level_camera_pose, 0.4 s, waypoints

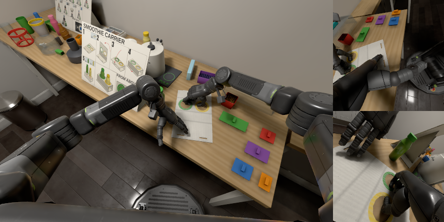R 137 610 457, 0 100 0, -99 0 16, 16, tips 17 24 107, 17 68 108, 6 44 70, -10 40 62, -21 39 56. L -16 570 286, -28 93 -25, -95 -30 -5, 96, tips 112 -17 71, 27 -145 95, 4 -153 102, -17 -145 97, -23 -33 62. Base. Camera 606, 0 82 57, 100 0 0
R534652364500600500401500516016t500500500i500500500m500500500r500500500l500500500 L496642321472593475405470495096t500500500i500500500m500500500r500500500l500500500 B500500500

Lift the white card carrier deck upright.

R533653358500600499400500504001t500507497i501492497m500500497r500501496l500501497 L496642321472593474405470495096i500501501r500501500l500500501
